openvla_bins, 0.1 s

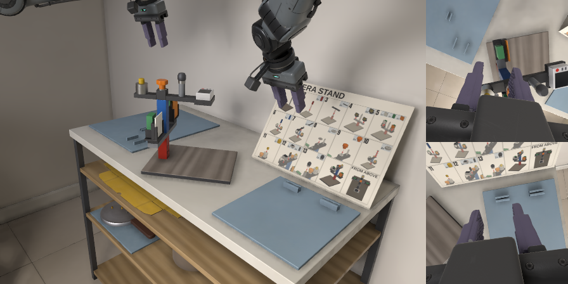R 197 -97 841, 35 65 68, 69 31 -65, 43. L -177 -320 1071, 16 81 56, 87 15 -47, 38. Base. Camera 511, 4 -92 -39

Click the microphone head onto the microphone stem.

done
